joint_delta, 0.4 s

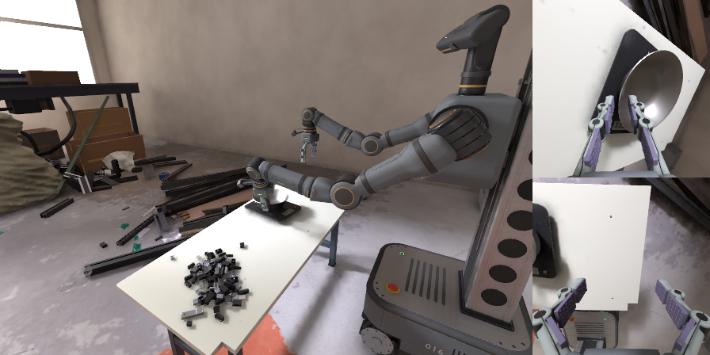R joints 57 0 59 0 -116 0, 641 -217 169, 0 0 -100, 0 -100 0, 106. L joints 46 4 54 30 -90 20, 666 144 63, 16 -46 -87, 30 -82 49, 24. Torso joints 303. Camera 113 950 553, 53 -77 -35, -83 -56 -2

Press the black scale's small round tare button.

L455493630524424531476
